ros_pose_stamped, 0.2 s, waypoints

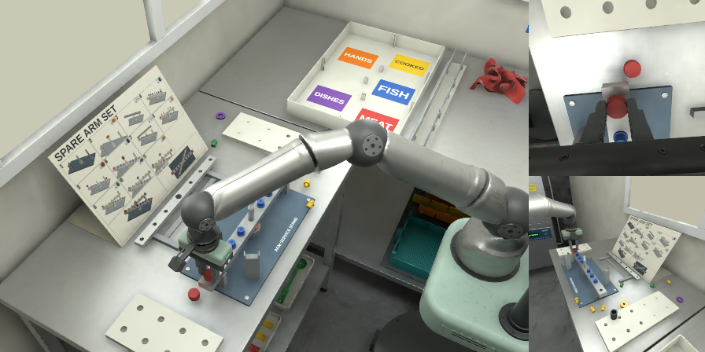R 592 391 83, 0 -1 -100, 100 -1 0, 25. Camera 181 891 1089, 32 -60 -73, -88 -48 0
pose: {position: {x: 0.5923, y: 0.3909, z: 0.0834}, orientation: {x: 0.709, y: 0.705, z: -0.001, w: 0.003}}
gripper: {position: 0.0250}

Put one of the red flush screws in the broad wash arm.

pose: {position: {x: 0.5922, y: 0.3909, z: 0.0832}, orientation: {x: 0.709, y: 0.705, z: -0.002, w: 0.003}}
gripper: {position: 0.0400}
